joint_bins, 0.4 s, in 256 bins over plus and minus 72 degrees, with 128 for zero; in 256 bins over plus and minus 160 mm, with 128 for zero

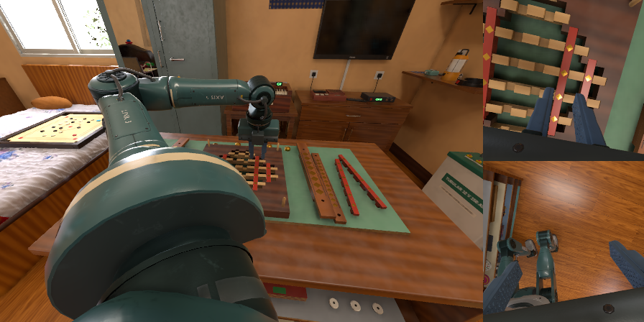R joints -7 130 35 98 -45 104 -151, 350 -329 1142, 0 0 -100, 0 -100 0, 110. L joints 50 108 -48 117 -90 84 73, 316 513 911, 11 17 -98, 86 -52 1, 25. Torso joints 284. Base. Head 66 35. Camera 65 80 1230, 34 75 -57, 91 -41 0

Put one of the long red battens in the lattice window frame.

128 128 128 128 128 128 128 255 138 74 143 105 108 167 135 58 127 128 128 128 128 128
